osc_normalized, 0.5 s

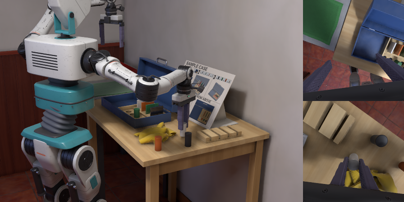R 272 -534 61, 0 0 -100, -100 9 0, 30. L 503 75 357, 0 0 -100, 0 -100 0, 128. Base. Camera -1256 -1378 744, 79 53 -31, 56 -83 0

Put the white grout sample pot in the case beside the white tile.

[0.036, 0.144, 0.595, -0.010, -0.002, -0.006, 1.00, 0.000, 0.000, 0.000, 0.000, 0.000, 0.000, -1.00, 0.000, 0.000, 0.000]
